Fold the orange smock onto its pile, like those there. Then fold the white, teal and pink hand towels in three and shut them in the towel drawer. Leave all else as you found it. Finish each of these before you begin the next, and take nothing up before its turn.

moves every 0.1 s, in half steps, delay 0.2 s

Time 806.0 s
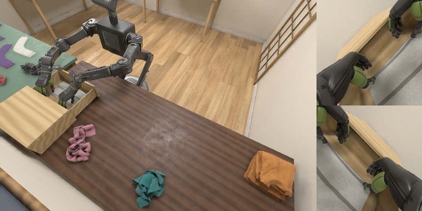C556 R316706413495597476481476405034t515522624i521571625m504571625r487571622l473574609e311682522 L355707391482597483572525565035t515478624i521429625m504428625r487428621l472426609e455660438

hold
R506480509501500498500 L506480509502500497500
R510462517503500500500 L510460517503498495500
R514450522503500500500 L512450521502498497500
R514450522506500499500 L514452522504500498500
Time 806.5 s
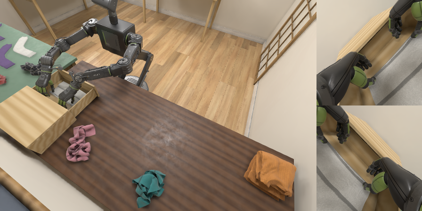C556 R316704414496597477480477405034t515522624i521571625m504571625r487571622l473574609e310680522 L356705392483597484572523565035t515478624i521429625m504428625r487428621l472426609e455657438

R515450523 L515452523505500496500e512468504
R516448526503500500500 L516448526
R515446530503500500500e490472507 L517444532502500497500
R518444530504500498500 L518444533
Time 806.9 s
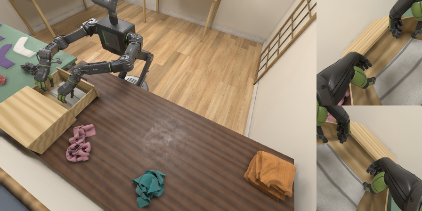C556 R319694419496598480480479404034t515522624i521571625m504571625r487571622l473574609e309676523 L359694396485598487572520566035t515478624i521429625m504428625r487428621l472426609e459651439

R519446531 L519446531502500497500
R519450531503500500500 L519450531
R518454533 L518454533
R518458533 L518458533
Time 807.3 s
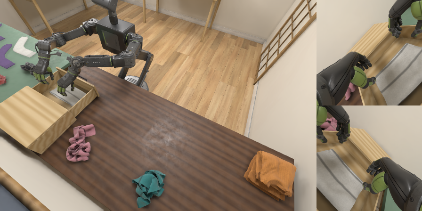C556 R322684425497598481480481404034t515522624i521571625m504571625r487572622l473574609e307671524 L362684402487598488572518567035t515478624i521429625m504428625r487428621l472426609e462646439

R519460536 L519462536
R519462536 L519462536
R520464534 L522464535e517476507
R519466531 L519464531
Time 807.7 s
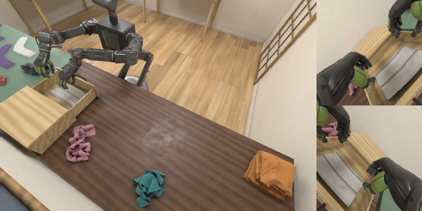C556 R326675432497598482480482404034t515522624i521571625m504571625r487571622l473574609e306668526 L366675409487598488572517567035t515478624i521429625m504428625r487428621l472426609e466641440

R512478521 L513478519
L504492508
R502498501
hold
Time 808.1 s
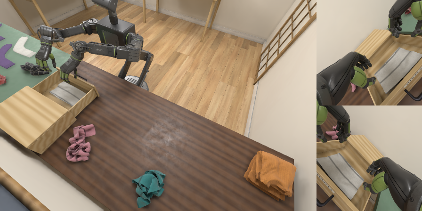C556 R330668438497598482480482404034t515522624i521571625m504571625r487571622l473574609e304665528 L369669415487598488572517567035t515478624i521429625m504428625r487428621l472426609e470637442

hold
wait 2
R503496502 L500496503
hold
R502498501
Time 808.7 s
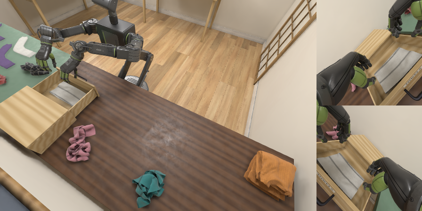C556 R330668438497598482480482404034t515522624i521571625m504571625r487571622l473574609e305665528 L369669415487599489572517567035t515478624i521429625m504428625r487428621l472426609e469637442

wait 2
B500501500
B500505500
B500512500
L506498499500500500500 B501518500
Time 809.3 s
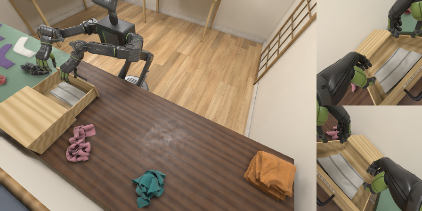C556 R330668438497598482480482404034t515522624i521571625m504571625r487572622l473574609e305665528 L369669415487599488572517567035t515478624i521429625m504428625r487428621l472426609e469637442

R508496499502500501500 B501524500
B501530500
B501535500
B501540500
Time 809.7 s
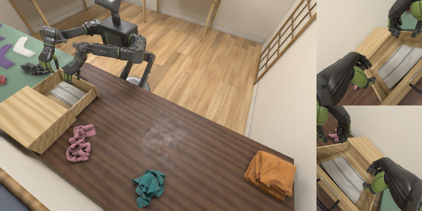C556 R339668432497598483480483404034t515522624i521571625m504571625r487572622l473574609e314664522 L378669410488599488572517567035t515478624i521429625m504428625r487428621l472426609e479637436

B501545500
B502550500
B502554500
B502558500
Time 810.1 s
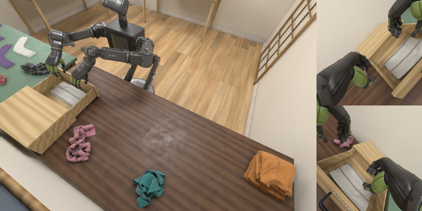C556 R353668424497598483480483404034t515522624i521571625m504571625r487571622l473574609e326664515 L392669402488599488572517567035t515478624i521429625m504428625r487428621l472426609e490637430

B502562499
L503498502 B502564499
B502567500
B502569500
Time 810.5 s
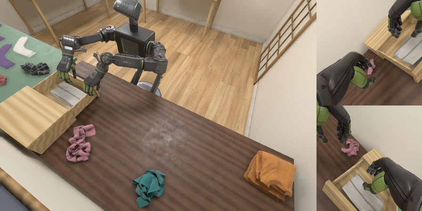C556 R378668409497598483480483404034t515522624i521571625m504571625r487571622l473574609e353664499 L417669387488599489573517567035t515478624i521429625m504428625r487428621l472426609e517637413

B503571500
B503572500
B502572500
B502572500
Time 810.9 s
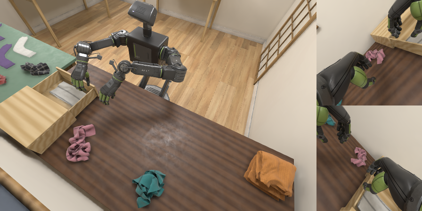C556 R401668395497598483480483404034t515522624i521571625m504571625r487572622l473574609e372664487 L440669373488599488573517567035t515478624i521429625m504428625r487428621l472426609e537637401

B502571500
B502571500
B502570499
B503567499
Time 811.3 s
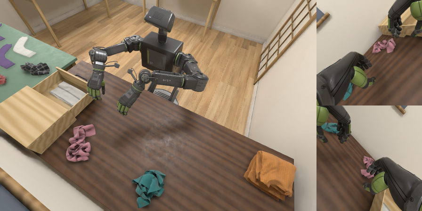C556 R428668379497598483480483404034t515522624i521571625m504571625r487572622l473574609e399664471 L467669357487599489573517567035t515478624i521429625m504428625r487428621l472426609e564637385

B503565500
B502562500
B501559500
B501555500
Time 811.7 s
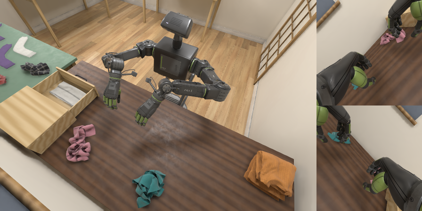C556 R455668362497598483480483404034t515522624i521571625m504571625r487572622l473574609e430664452 L494669340487599489573517567035t515478624i521429625m504428625r487428621l472426609e594637366

B502551500
B502546500
B502541500
B501535500
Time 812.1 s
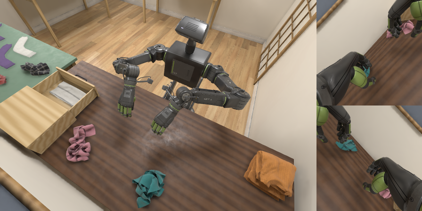C556 R473668352497598483480483404034t515522624i521571625m504571625r487571622l473574609e445664443 L512669330487599489573517567035t515478624i521429625m504428625r487428621l472426609e610637357

B501530500
B501525500
B500519500
B500513500
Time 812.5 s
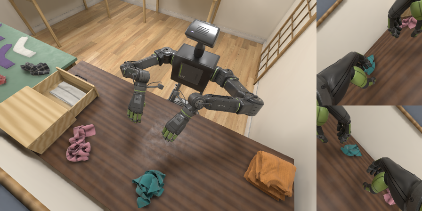C556 R486668344497598483480483404034t515522624i521571625m504571625r487572622l473574609e461664434 L525669321487599489573517567035t515478624i521429625m504428625r487428621l472426609e625637348

B500507500
hold
hold
R498508496 L498514482496494502500r500502500l500502500
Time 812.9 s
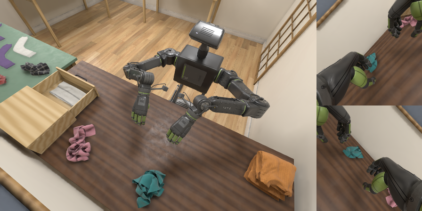C556 R490668342497598483480483404034t515522624i521571625m504571625r487572622l473574609e464664432 L529669319487599489573517567035t515478624i521429625m504428625r487428621l472426609e628637346

R501516488497500500500 L499530460494488505500t500494499i500503500m500502500
R502522484 L500540448494484508500t500498500i500502500
R502522484497500500500 L499538450493484507500t500491498i500504499m500502499
R500522486 L498536452493486507500t500502500i500499500m500500501
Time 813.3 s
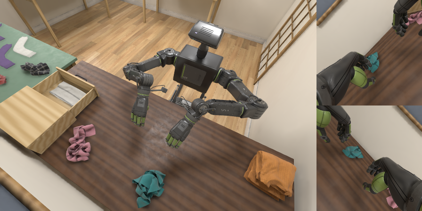C556 R489671341497598482480482404034t515522624i521571625m504571625r487572622l473574609e464666432 L528673314486598485568521570031t515476624i521430625m504429625r487430621l472428609e628639345

R500520486497500500500 L498536452493486507500t500494499i500504500m500502500
R499522484 L498538452493484507500t501489498i500507499m500504499
R499522484497500500500 L495538452491484506500t500500501i500501500m500501499e481520496
R499524484496500502500 L491542454492486504500t500506501i500497500m500499500e475518497
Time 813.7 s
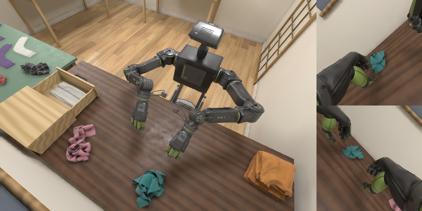C556 R489677336497598481480480404034t515522624i521571625m504571625r487572622l473574609e465669430 L527683301483596477557528577022t515469623i521434625m504432625r487430621l472428609e626646343

R500526483 L490546456495486504500t499510502
R501528481497500500500 L490546456495484504500i500497501
R500528480496500499500 L487550456493484503500
R500528480494500501500 L487550456492484504500
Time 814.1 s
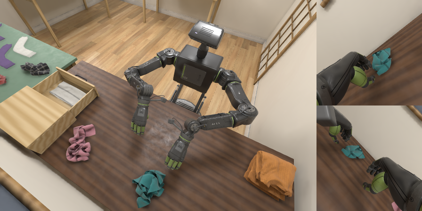C556 R488683332496598479480478404034t515522624i521571625m504571625r487572622l473574609e466673429 L525693290483594471548533581029t515475624i521431625m504431625r487430621l472428609e620651342

R498526482 L487546459495486504500
R500516490 L493526475496490502500
hold
hold
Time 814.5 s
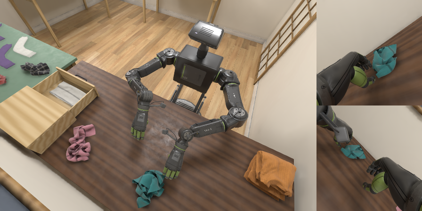C556 R488689328495597477480476405034t515522624i521571625m504571625r487572622l473574609e468676428 L522703282485593466539537584030t515476624i521431626m504431625r487430621l472428609e613658343

hold
hold
hold
R500498500 L500498500
L500498500
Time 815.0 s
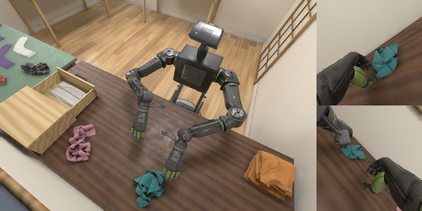C556 R488688328495597476480476405034t515522624i521571625m504571625r487572622l473574609e468676429 L522702282485593466538538584030t515476624i521431626m504431625r487430621l472428609e613658343

hold
R502498501
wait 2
L498506499502498501500t500497499i500503499r500502500l500503500
L498514496503494500500t501490498i500506499m500502500
